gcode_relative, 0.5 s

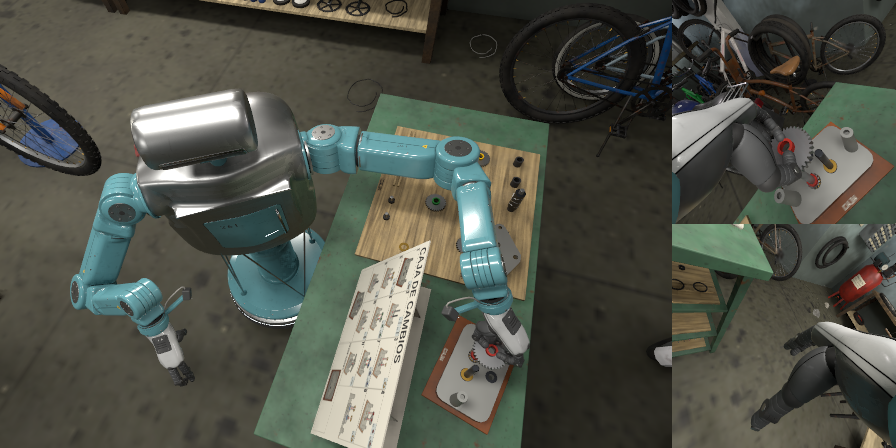R 425 -226 17, -10 0 -100, 100 0 -10, 96, tips 15 -12 123, 21 106 124, 4 106 125. L 642 443 178, 7 -13 -99, -83 -56 1, 9, tips 18 -30 107, 18 -63 108, 7 -44 63. Base. Camera 740 138 1026, -49 8 -87, 26 96 -6

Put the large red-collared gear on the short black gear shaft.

T2 G91 G1 X13.8 Y-6.9 Z-2.7 A0.0 B-0.1 C1.9 S0.0
